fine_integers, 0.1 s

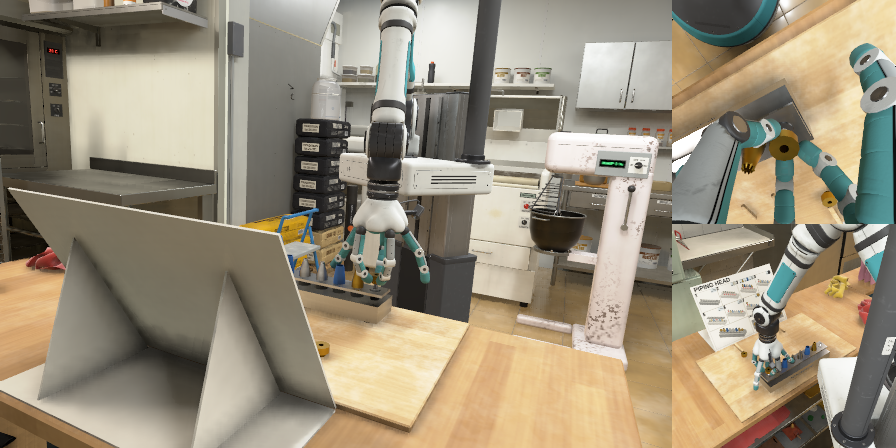R 328 356 95, 0 0 -100, 74 67 0, 23, tips 0 -19 147, 88 -28 145, 12 16 146, -11 17 146, -95 -31 143. Base. Camera 830 1071 361, -48 -85 -19, -87 48 6
32812,35633,9488,-12675,-28737,-62,2341,0,-1869,14666,8840,-2849,14482,1196,1640,14626,-1129,1667,14585,-9542,-3071,14296,0,0,0

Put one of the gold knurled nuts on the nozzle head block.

32790,35687,9197,-12677,-28741,-71,838,0,-1143,14330,8852,-2842,14473,854,1031,14316,-741,1300,14357,-10055,-3220,13908,-14,3,0
